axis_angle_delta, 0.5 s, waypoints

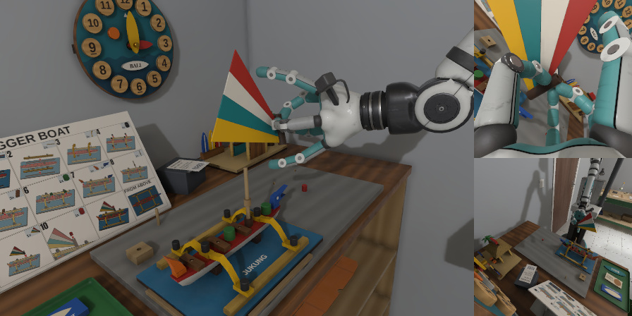R 625 129 291, 97 19 -16, 19 -98 -6, 12, tips 0 -18 131, 89 -29 145, 7 10 132, -7 10 131, -74 -24 151. Base. Camera 299 596 432, 64 -69 -35, -75 -66 -6

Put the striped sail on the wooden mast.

position: 4.6 3.9 -2.7; rotation: -0.07 -0.95 0.31 12.6; gripper: 0.0; thumb: 0.0 0.3 -0.2; index: 0.0 0.0 0.0; middle: -0.2 -0.3 -0.3; ring: 0.3 -0.3 -0.3; little: 0.0 0.0 0.0
base: 0.0 0.0 0.0
